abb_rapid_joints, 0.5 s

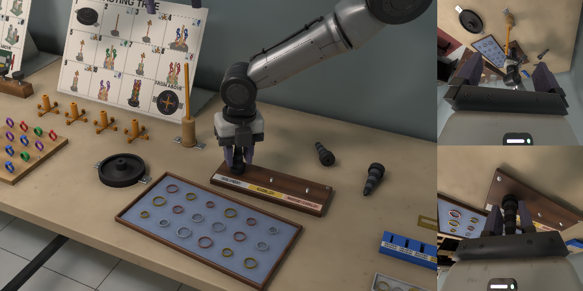R joints 25 37 -112 97 13 -55 -112, 130 -190 58, 0 0 -100, 53 -85 0, 31. L joints 23 20 -62 118 46 -102 117, 279 13 319, -20 -18 -96, 67 -74 0, 94. Torso joints 726. Base. Camera -669 -430 670, 77 27 -57, 34 -94 0
T_ROB_R: MoveAbsJ [25.2,37.1,-111.8,96.9,13.3,-55.0,-112.4], vmax, fine, tool0;
T_ROB_R: g_MoveTo 31.5;
T_ROB_L: MoveAbsJ [23.0,20.4,-62.4,118.3,46.1,-101.9,117.1], vmax, fine, tool0;
T_ROB_L: g_MoveTo 94.0;
Set_torso [726.0];
Set_base [0.0,0.0,0.0];

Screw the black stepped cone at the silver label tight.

T_ROB_R: MoveAbsJ [34.8,32.8,-126.5,96.9,13.9,-52.5,-140.0], vmax, fine, tool0;
Set_base [-0.1,0.1,0.0];
